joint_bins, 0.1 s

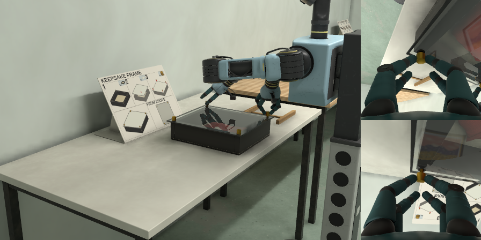R joints 61 32 -76 105 22 -75 -29, 586 -74 925, 73 5 -68, -17 98 -11, 12, tips 20 -14 132, 19 14 131, -19 10 131, -19 -10 131. L joints 82 13 -98 131 55 -76 -24, 277 -85 920, 24 -35 -91, 82 57 0, 13, tips 19 14 131, 19 -15 130, -19 -26 131, -19 26 131. Torso joints 693. Base. Camera -462 1672 1446, 54 -79 -30, -82 -57 0

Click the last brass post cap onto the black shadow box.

128 128 128 128 128 128 128 0 128 128 128 128 128 128 128 128 128 128 128 128 128 128 127 128 127 128 129 0 128 128 128 128 128 128 128 128 128 128 128 128 128 128 128 128
